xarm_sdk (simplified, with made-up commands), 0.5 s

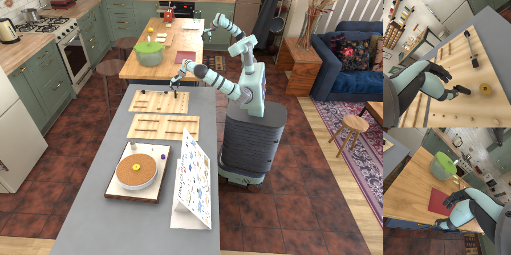R 497 -329 324, 0 -1 -100, 98 -20 0, 37, tips 13 14 105, 20 64 106, 5 64 106. L 618 105 102, 0 0 -100, -72 -69 0, 27, tips 13 -19 104, 19 -59 105, 6 -59 105. Base. Camera 42 1523 1089, 22 -70 -68, -95 -30 1
right.set_servo_cartesian([497.0, -329.4, 324.0, 179.9, 0.3, 78.4])
right.set_gripper_position(393)
right.move_thumb(12.6, 14.3, 104.8)
right.move_index(20.3, 63.9, 105.5)
right.move_middle(5.2, 64.5, 105.6)
left.set_servo_cartesian([618.4, 104.7, 102.0, 179.8, 0.2, -46.3])
left.set_gripper_position(289)
left.move_thumb(13.0, -19.2, 104.5)
left.move_index(19.5, -59.3, 105.5)
left.move_middle(5.6, -59.1, 105.3)
base.move(0.0, 0.0, 0.0)

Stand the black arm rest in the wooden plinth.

right.set_servo_cartesian([497.1, -329.3, 323.9, 179.9, 0.3, 78.4])
right.set_gripper_position(396)
right.move_thumb(12.8, 14.7, 104.8)
right.move_middle(5.2, 64.6, 105.6)
left.set_servo_cartesian([618.5, 104.8, 94.0, 179.8, 0.1, -46.3])
left.set_gripper_position(287)
left.move_thumb(12.8, -18.8, 104.4)
left.move_middle(5.6, -59.5, 105.4)
